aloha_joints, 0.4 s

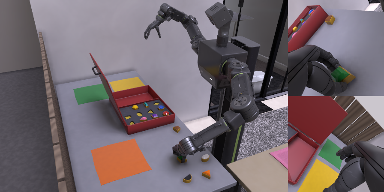R joints 46 109 -8 122 -73 82 -152, 353 -379 438, 0 0 -100, 100 0 0, 81, tips 13 -10 103, 18 89 104, 3 89 105, -11 90 102, -24 88 86. L joints 83 67 -118 79 139 -59 -107, 435 368 21, 0 0 -100, 6 100 0, 25, tips 13 -20 104, 19 -57 105, 5 -58 105, -8 -33 49, -18 -33 45. Torso joints 729. Base. Camera 861 1223 951, -22 -83 -51, -96 27 -2
[1.447, 1.174, -2.059, 1.382, 2.419, -1.023, -1.873, 0.31, 0.013, -0.020, 0.104, 0.019, -0.057, 0.105, 0.005, -0.058, 0.105, -0.008, -0.033, 0.049, -0.018, -0.033, 0.045, 0.807, 1.905, -0.136, 2.122, -1.269, 1.429, -2.662, 1.00, 0.013, -0.010, 0.103, 0.018, 0.089, 0.104, 0.003, 0.089, 0.105, -0.011, 0.090, 0.102, -0.024, 0.088, 0.086, 0.729, 0.000, 0.000, 0.000]

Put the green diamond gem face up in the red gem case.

[1.643, 1.232, -2.090, 1.636, 2.301, -1.005, -1.597, 0.13, 0.014, -0.035, 0.101, 0.019, -0.050, 0.103, 0.005, -0.050, 0.103, -0.008, -0.034, 0.048, -0.018, -0.034, 0.044, 0.808, 1.904, -0.137, 2.123, -1.271, 1.429, -2.661, 1.00, 0.013, -0.010, 0.103, 0.018, 0.089, 0.104, 0.003, 0.089, 0.105, -0.011, 0.090, 0.102, -0.024, 0.088, 0.086, 0.730, 0.000, 0.000, 0.000]
